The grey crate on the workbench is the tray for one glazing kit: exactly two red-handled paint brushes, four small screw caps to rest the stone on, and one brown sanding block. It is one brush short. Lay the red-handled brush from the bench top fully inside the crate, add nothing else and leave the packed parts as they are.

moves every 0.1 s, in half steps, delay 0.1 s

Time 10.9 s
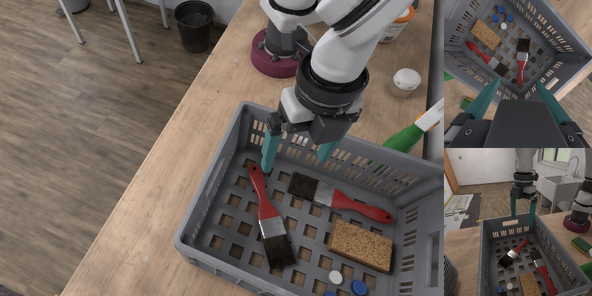C560 R529596301502600493402500478080

hold
hold
hold
hold
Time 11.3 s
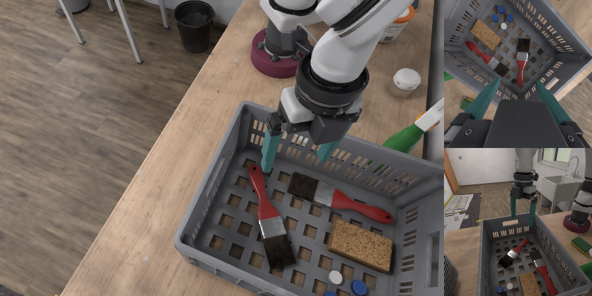C560 R529596301502600493402500478080

hold
hold
hold
hold
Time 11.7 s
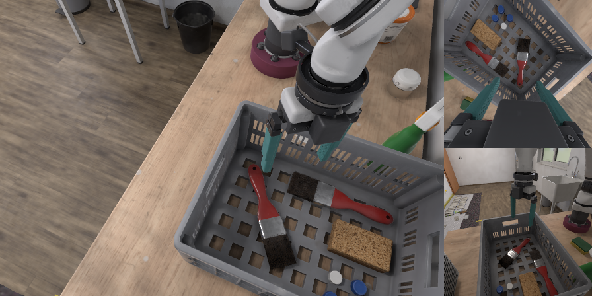C560 R529596301502600493402500478080

done
